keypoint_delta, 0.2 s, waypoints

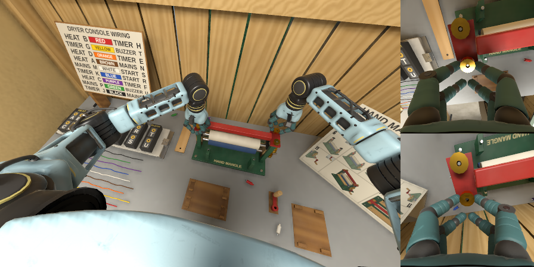R 336 529 380, 0 100 0, -91 0 42, 21, tips 19 -19 131, 19 18 131, -19 9 128, -19 -9 128. L -15 530 371, 0 100 0, 91 0 -42, 21, tips 18 19 131, 19 -18 131, -19 -9 128, -19 9 128. Base. Camera 1549, 0 84 55, 100 0 0

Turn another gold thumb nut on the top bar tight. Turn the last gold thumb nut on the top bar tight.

R510500485466500492535499509t500507497i500491497m500500500r500499500 L490500516465499492535499509t500496499i500506498m500498501r500502501 B500500500
